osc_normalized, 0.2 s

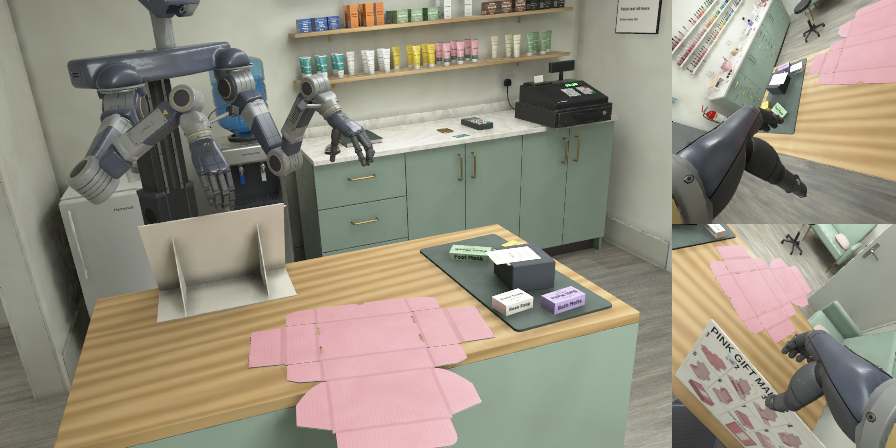R 481 -247 1161, -20 11 -97, 91 -34 -23, 72, tips 15 4 125, 21 91 126, 4 92 125, -12 91 122, -28 93 108. L 562 168 1149, 0 0 -100, -100 0 0, 96, tips 15 12 123, 21 -106 124, 4 -106 125, -13 -107 122, -28 -104 102. Base. Camera 1522 -1089 1555, -59 72 -35, 79 61 -8

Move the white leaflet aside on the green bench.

[-0.009, -0.058, -0.018, 0.034, 0.109, -0.186, -0.31, 0.000, 0.000, 0.000, 0.000, -0.008, 0.000, 0.000, -0.016, 0.000, 0.000, 0.000, 0.000, 0.000, 0.000, 0.000, 0.000, 0.000, 0.000, 0.000, 0.000, 0.000, -1.00, 0.000, 0.000, 0.000, 0.000, 0.000, 0.000, 0.000, 0.000, 0.000, 0.000, 0.000, 0.000, 0.000, 0.000, 0.000, 0.000, 0.000, 0.000]
